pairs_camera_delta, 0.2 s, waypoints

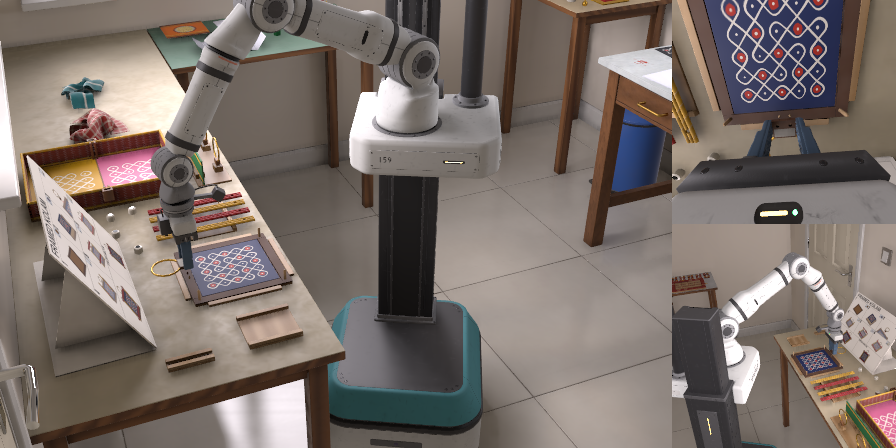R -324 75 1792, 3 85 52, 37 47 -80, 33. Base. Camera 1037, -2 -86 -52

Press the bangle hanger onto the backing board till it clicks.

position x=+0 y=+2 z=+0 grip=-33
